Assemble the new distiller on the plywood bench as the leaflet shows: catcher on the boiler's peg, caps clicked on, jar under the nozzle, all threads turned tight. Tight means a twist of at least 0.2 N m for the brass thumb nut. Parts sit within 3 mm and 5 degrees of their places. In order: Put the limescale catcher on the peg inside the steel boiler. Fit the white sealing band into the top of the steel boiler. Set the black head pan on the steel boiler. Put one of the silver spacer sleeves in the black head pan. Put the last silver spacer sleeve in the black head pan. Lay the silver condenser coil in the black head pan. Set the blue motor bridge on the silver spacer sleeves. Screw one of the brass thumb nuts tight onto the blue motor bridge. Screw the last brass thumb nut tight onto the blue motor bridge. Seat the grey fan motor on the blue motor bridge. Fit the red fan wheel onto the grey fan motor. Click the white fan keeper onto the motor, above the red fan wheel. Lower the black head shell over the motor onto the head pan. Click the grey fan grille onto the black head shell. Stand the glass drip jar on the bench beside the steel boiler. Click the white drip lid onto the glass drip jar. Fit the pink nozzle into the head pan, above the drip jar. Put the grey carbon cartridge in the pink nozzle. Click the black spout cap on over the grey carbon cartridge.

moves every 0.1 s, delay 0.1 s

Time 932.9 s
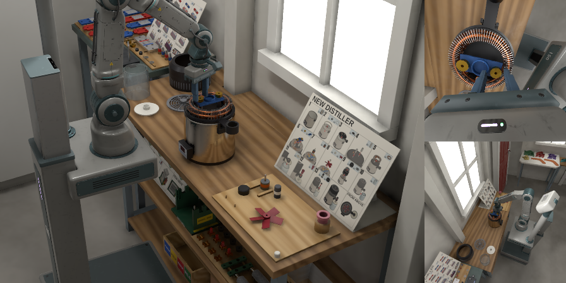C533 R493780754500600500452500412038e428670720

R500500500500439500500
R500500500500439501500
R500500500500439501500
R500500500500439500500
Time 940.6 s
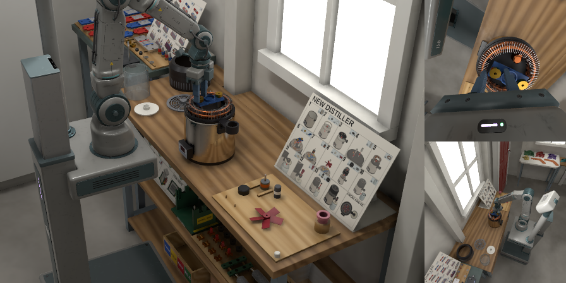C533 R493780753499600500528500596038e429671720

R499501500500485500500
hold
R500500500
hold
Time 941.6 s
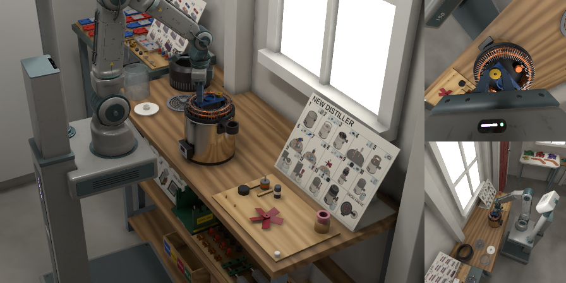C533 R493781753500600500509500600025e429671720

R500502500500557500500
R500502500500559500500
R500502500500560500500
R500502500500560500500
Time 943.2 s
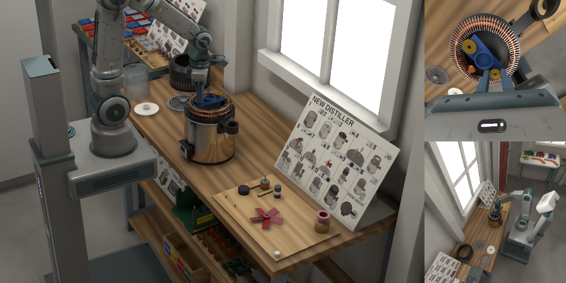C533 R492781753499600500482500402025e429671720

R501502500500545500500
R501502500499531500500
R501502500499523500500
R501502500500522500500
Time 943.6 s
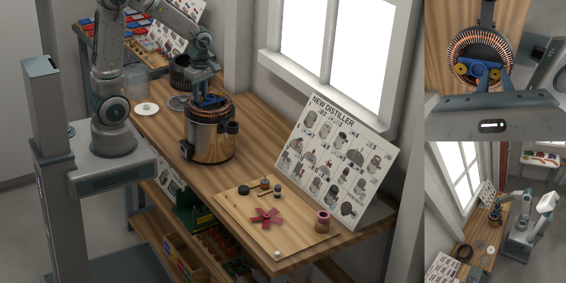C533 R492781753499600500424500435025e429671720

R501502500500522500500
R501502500500522500500
R501502500500522500500
R501502500500522500500
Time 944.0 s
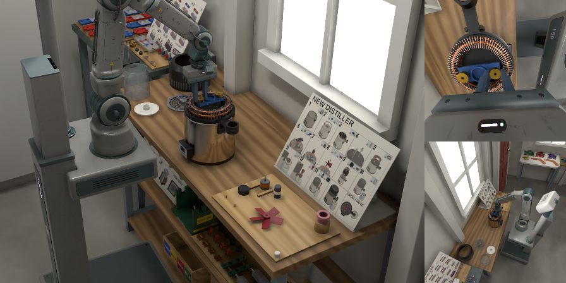C533 R492781753499600500410499457025e429671720

R501502500500522500500
R501502500500521500500
R501502500500516500500
R500502500500511500500
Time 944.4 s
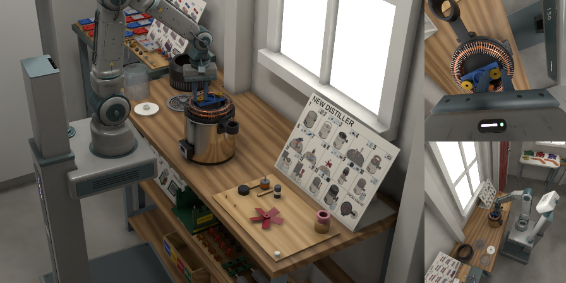C533 R492781753499600500401499485025e429671720

R500500500500500500500
hold
hold
hold
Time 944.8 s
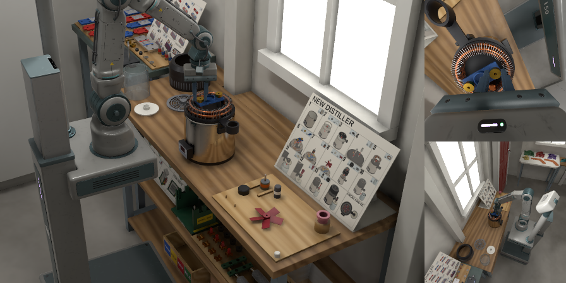C533 R492781753499600500401499490025e429671720

hold
R501500500500500500500
R501500500500502500500
R500500500500505500500
R500500500
hold
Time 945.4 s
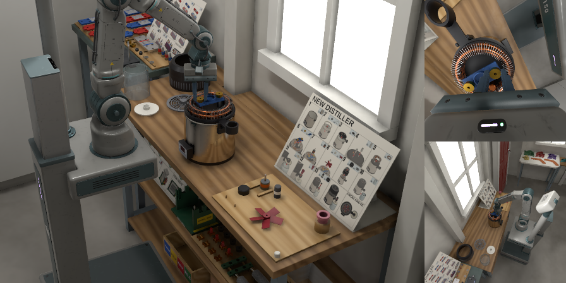C533 R493781753499600500400499493025e429671720

hold
R500500500500501500510
R500500500500501500509
hold
hold
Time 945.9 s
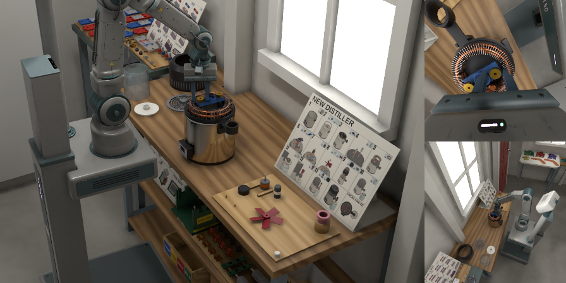C533 R493781753499600500400499494034e429671720

hold
hold
R501488498500499500514
R504477495500497500500
R514477486500490500500
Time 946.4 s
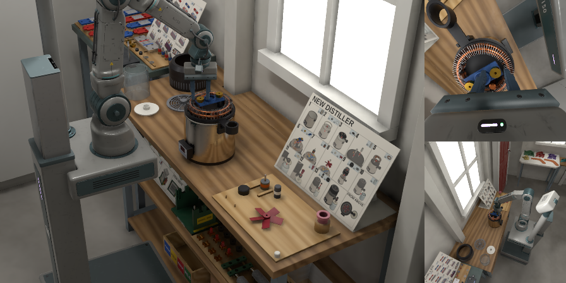C533 R493778753499600500400499493048e429671720

R525488477500483500500
R537501466500475500500
R543509459500469500500
R547513455499466500500
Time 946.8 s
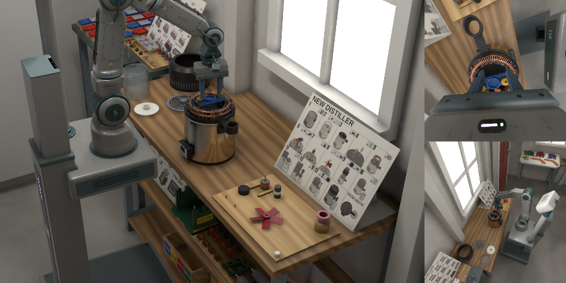C533 R504774743499600500406500466048e430671719

R548514455499466500500
R547517455500466500500
R546522456500467500500
R543530459500469499500
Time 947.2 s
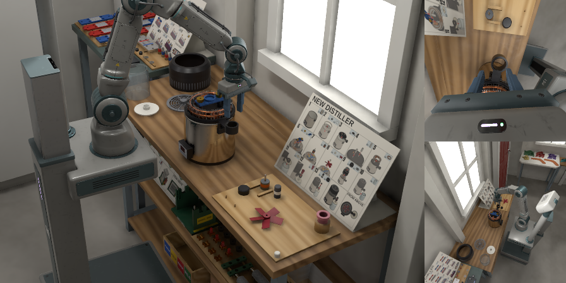C533 R524781725499600500432500427048e448674721

R540538463499472499500
R536544466499474499500
R534548468500475500500
R531549471500478500500
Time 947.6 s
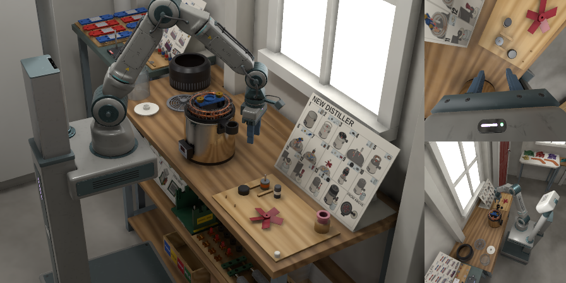C533 R542799708499600500469500405048e473686715

R526548476500481499500
R517540485500487499500
R508530494
R502516499500498499500
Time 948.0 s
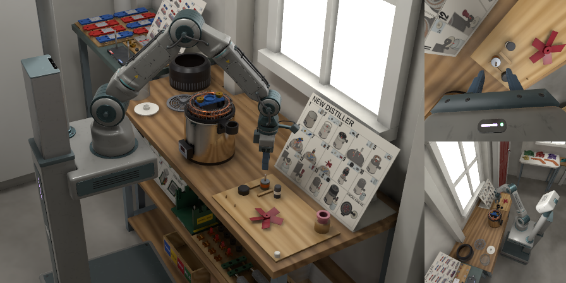C533 R550815701499600500487500401048e484696710

hold
hold
hold
hold
R501509500
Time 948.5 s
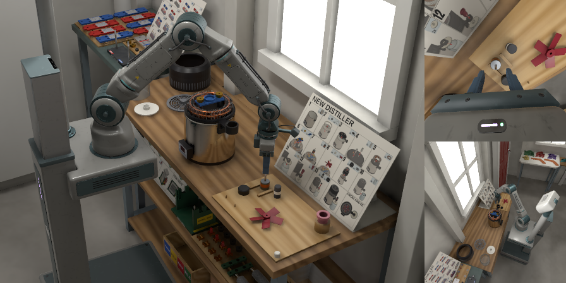C533 R550817701500600500488500401048e487698710

R501518499
R501524499
R500522499
R500521500
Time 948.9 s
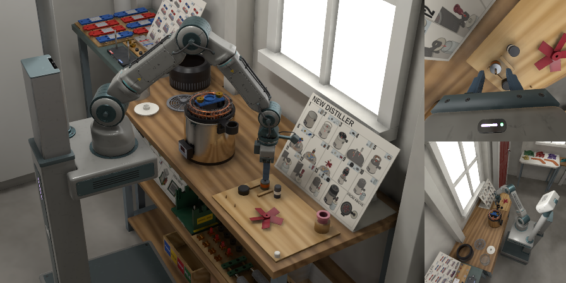C533 R550826701500600500488500401048e491702709

R500520500
R500518500
R500515500
R500509500
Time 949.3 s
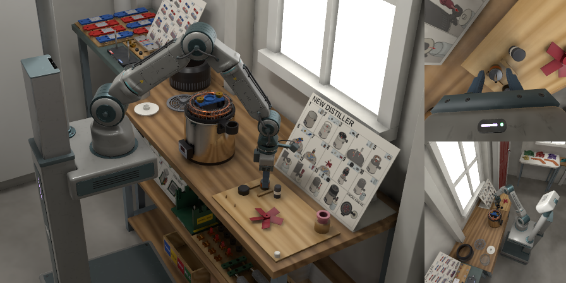C533 R550833701500600500488500401048e494705709

hold
R500500500
hold
R500500500500500500470
hold
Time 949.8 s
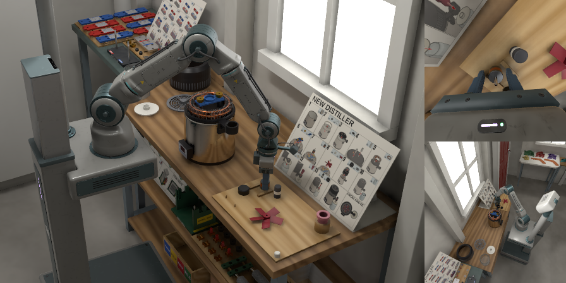C533 R550834701500600500488500401048e495707709

hold
hold
hold
hold
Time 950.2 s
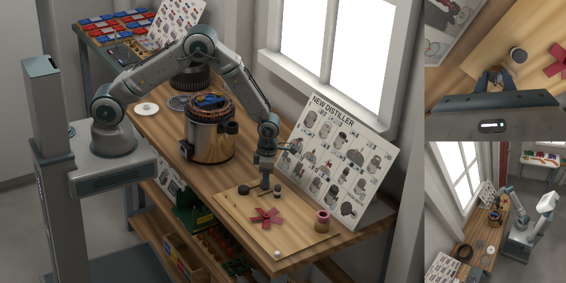C533 R550834701500600500488500401031e495707709

R499486501
R498471502500499500500
R493454508500497500500
R488444514500496500500e467465506
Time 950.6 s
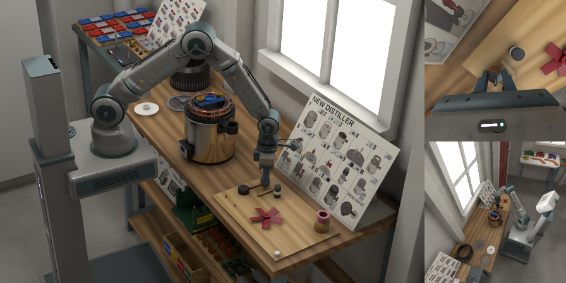C533 R550829701500600500488500401031e492703709

R484438519500494500500e460463508
R481438521500493501500e458465509
R480440523500492501500
R479441525500492501500
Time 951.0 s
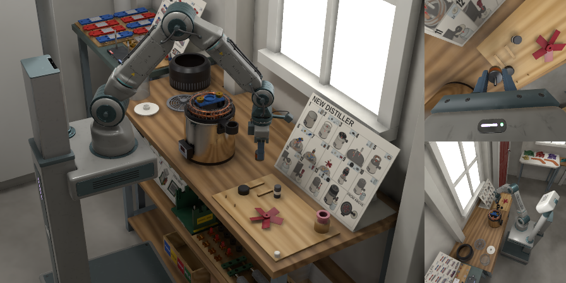C533 R543802709500600500498500400031e472686713

R476443528500491501500
R474446531500490500500
R470453536500488500500
R465462541500486501500
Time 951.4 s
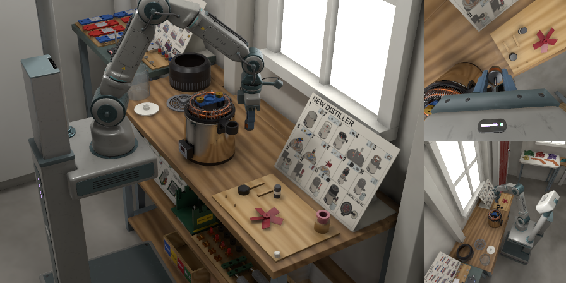C533 R533779720501600500511500401031e453676717

R461477546500484501500
R458489550500483501500
R457492551500483501500
R458489550501484500500
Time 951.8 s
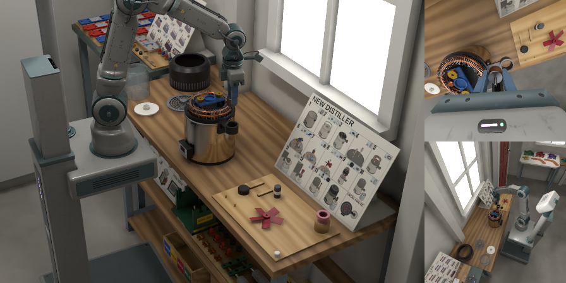C533 R516771739500600499533499406031e438672719

R463492544501486500500
R469499535500488501500
R482510522500492501500
R492516511
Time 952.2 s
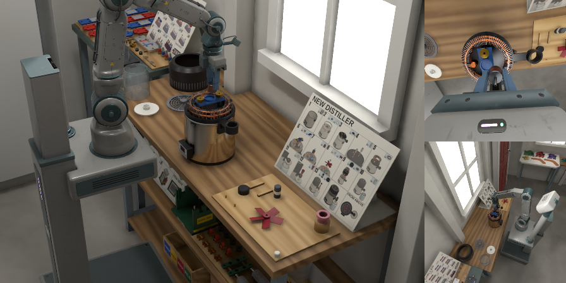C533 R501769755500600499550499414031e431671720

R498513503
hold
hold
hold
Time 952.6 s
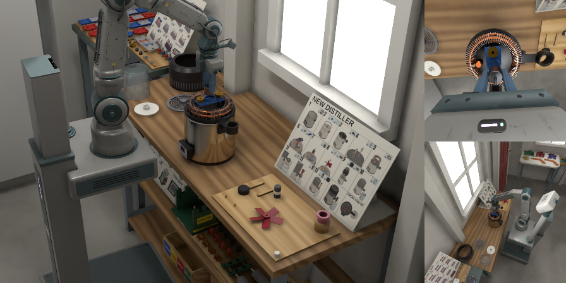C533 R500773757500600500552500414031e432671721

hold
R501507502501500500500
R502514504502500500500
R502515504
R502510502
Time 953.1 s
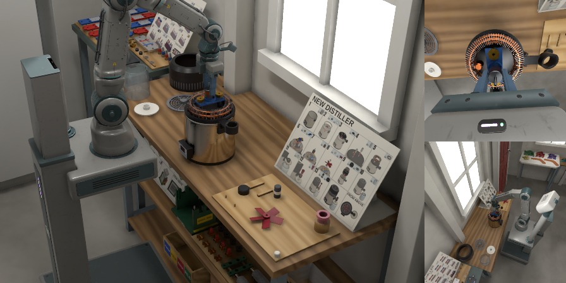C533 R501777758500600502551502414031e435671721

R500507500
R500507500
hold
hold
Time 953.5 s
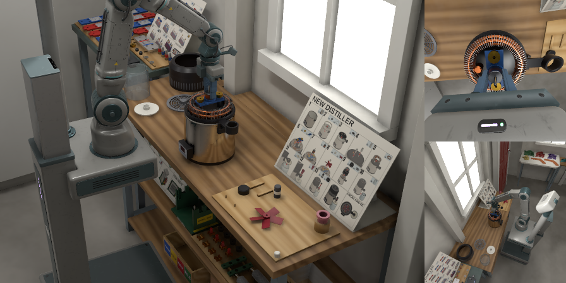C533 R501780758500600502551502414031e437672722

hold
R500501500500500500511
hold
hold
hold
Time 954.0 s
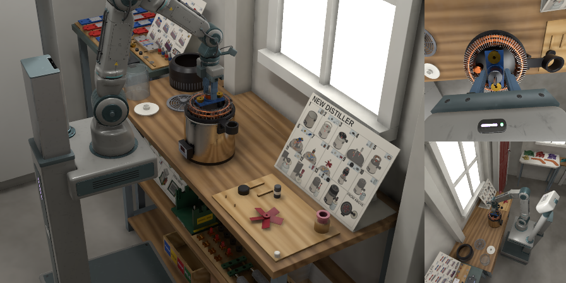C533 R501780758500600502552501414042e437672722

hold
hold
R500486499
R501473498
R504464490500501500500
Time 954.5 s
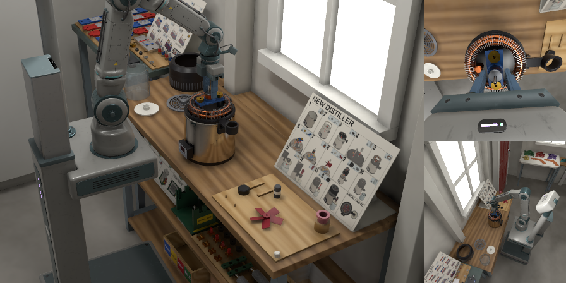C533 R501775758500600502552501414042e434671721

R509465480500504500500
R517478464500507500500
R522495452500509500500
R525513445499510501500
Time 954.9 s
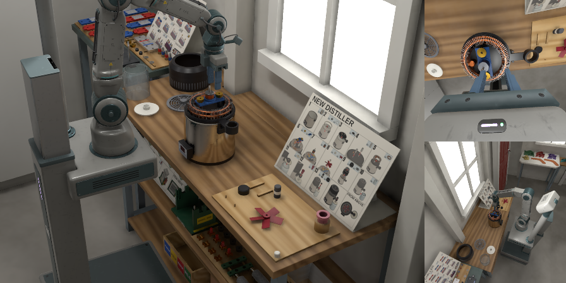C533 R508766745501600502544501410042e431671718

R526524445499511501500
R525528446499511500500
R525528445500510499500
R525527445500510499500
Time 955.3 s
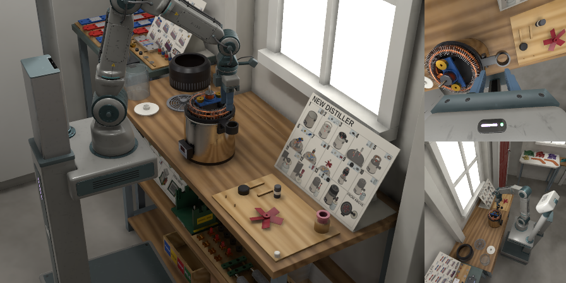C533 R519776723500600501530501405042e442673716

R526528445499510500500
R525531447499510500500
R525534449499510500500e540517481
R523536450499510500500
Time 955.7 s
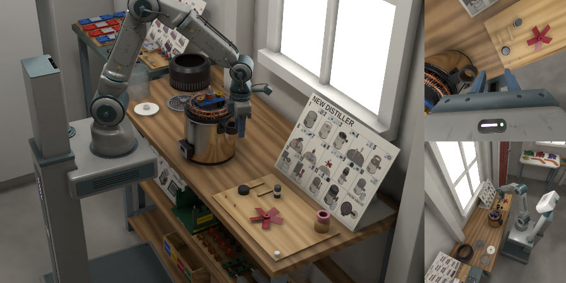C533 R528787704500600501518501402042e454676713

R523537450499510500500
R523538451499509499500
R523538452500509499500
R523538451500509499500
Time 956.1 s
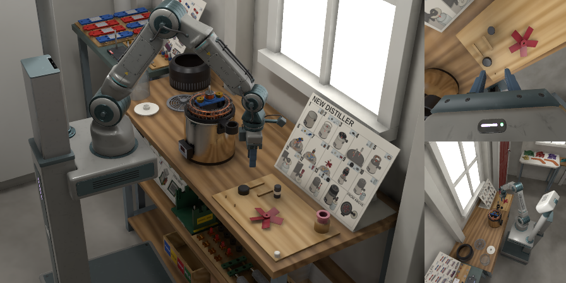C533 R538802683500600500504500400042e471686704

R523538451499509500500
R522539455499509500500
R520538460499508500500
R513534474500505499500
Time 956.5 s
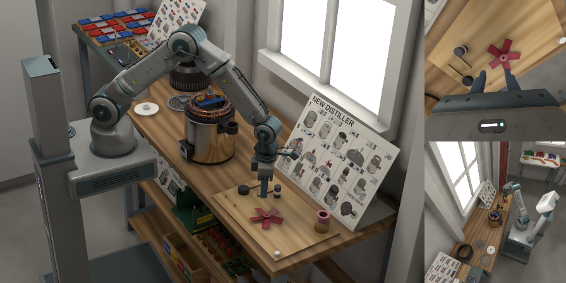C533 R547818664499600500491500400042e486700694

R506527489500502499500
R502515498
hold
hold
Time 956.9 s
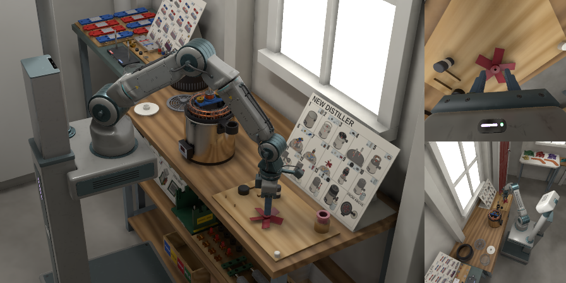C533 R550828659500600500488500401042e492709688

hold
R500500501
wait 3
R499507501500500500496
R498514501
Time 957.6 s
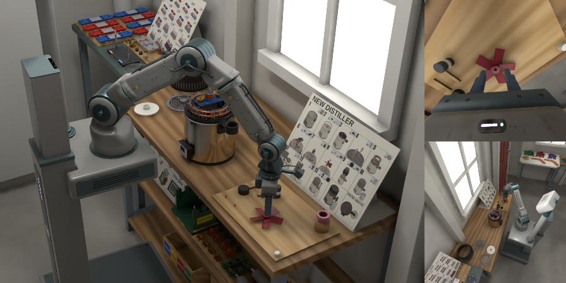C533 R550828659500600500488500401042e492709689

R497518501
R499515500
R499509500
hold
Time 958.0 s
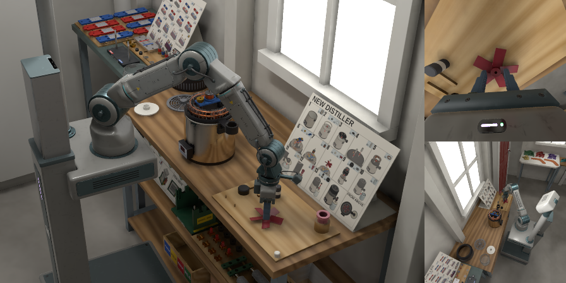C533 R549834660500600500488500401038e494712688

hold
hold
R500500500500500500472
hold
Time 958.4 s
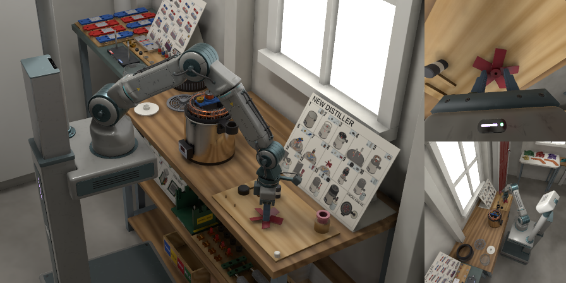C533 R549835659500600500488500401038e494713687

hold
hold
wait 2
R500487501
R498472505500499500500
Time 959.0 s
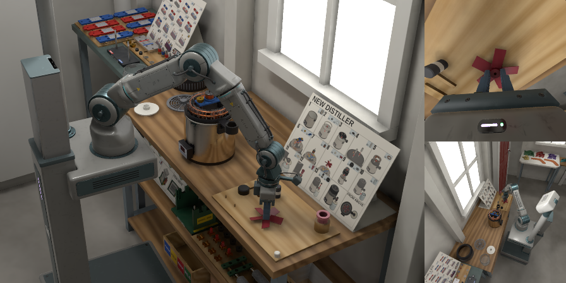C533 R549835659500600500488500401023e494713687

R492458517500497500500
R485453530500495500500
R482451539500493500500
R479452544500492500500
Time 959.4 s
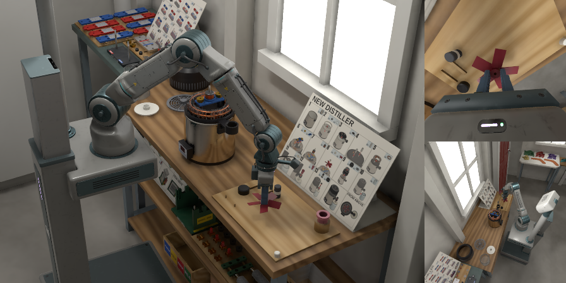C533 R546820666500600500492500400023e487701693

R479454545500491501500
R479454545500491501500
R479454546501492501500
R478454546501492501500
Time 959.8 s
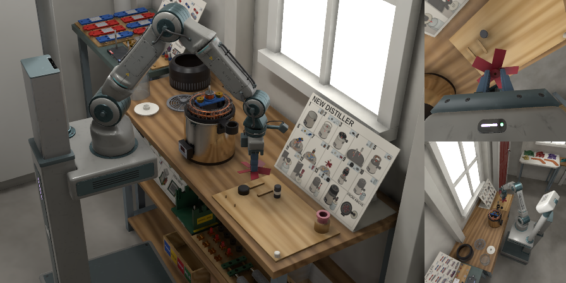C533 R538801683501600500504499400023e472686704

R478455547500491501500
R477458548500491500500
R476463551500491500500
R475468554501490501500
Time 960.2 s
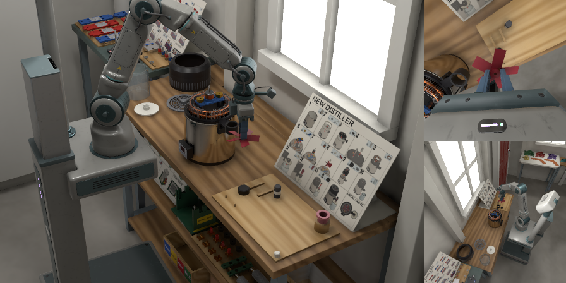C533 R528782702501600499516499401023e454676712

R475472556501489501500
R474473557500489501500
R473473557500489500500
R474474557500489500500
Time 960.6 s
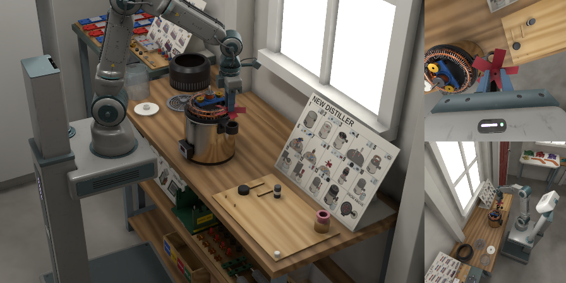C533 R516768727500600499533499405023e435671717

R474475556501490501500
R475477554501490501500
R479485546501491500500
R484495536500493500500
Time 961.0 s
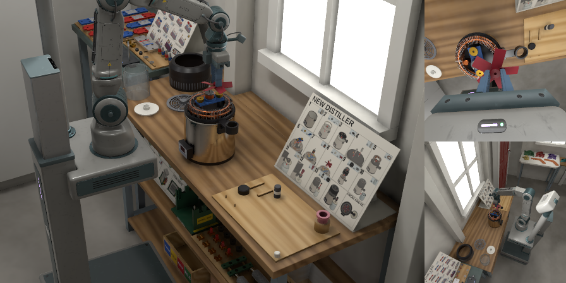C533 R504759750500600500546500411023e426670718

R491509522
R496518510
R499515502501499500500
hold
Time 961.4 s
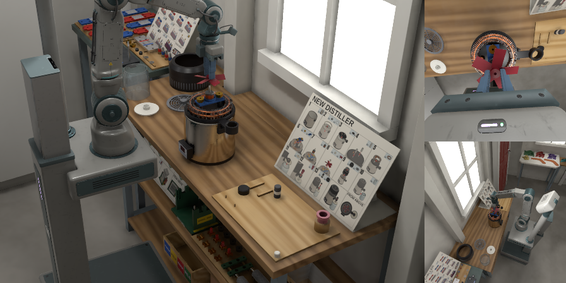C533 R501763757500600499550500413023e428670720

hold
hold
hold
R500501501
R501503502499501501500
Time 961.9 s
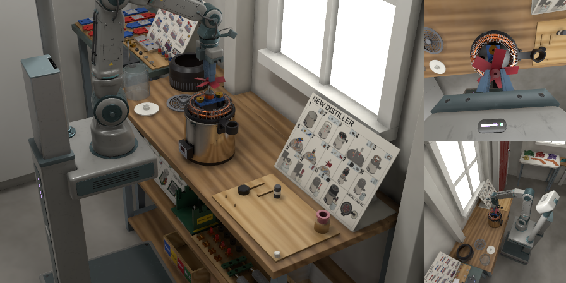C533 R501763757500600500551500414023e428670719

R501505502499501502500
R501506502
R500506501
R500506500
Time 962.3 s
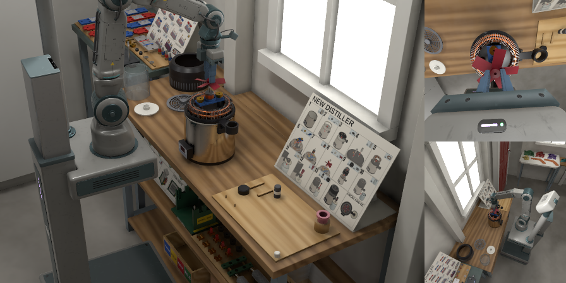C533 R501765758498600499550500413023e431671720

R500506500
R500506500
R500506500
R500506500
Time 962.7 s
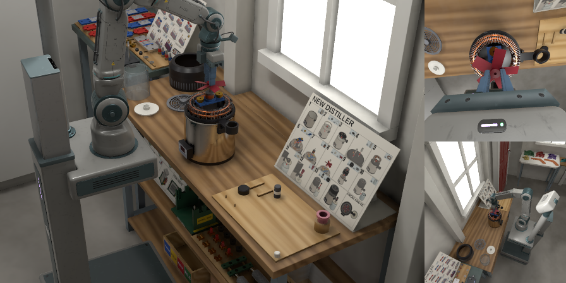C533 R501768758498600499550500413023e432671721

R500506500
R500505500
R500506500
R500506500
